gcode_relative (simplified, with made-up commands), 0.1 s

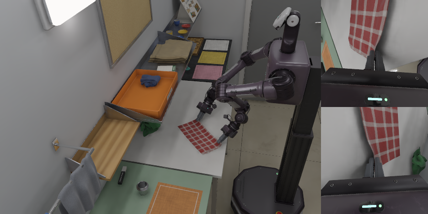R 542 -73 22, 41 54 -74, 63 42 66, 2. L 370 120 22, 58 35 -73, -48 -58 -66, 2. Base. Camera 258 1483 1324, 27 -76 -59, -96 -28 -8

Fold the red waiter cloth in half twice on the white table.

T1 G91 G1 X2.4 Y0.9 Z2.0 A0.0 B0.2 C0.0 S16.3
T2 G91 G1 X1.1 Y2.2 Z1.4 A0.0 B0.0 C0.0 S16.1
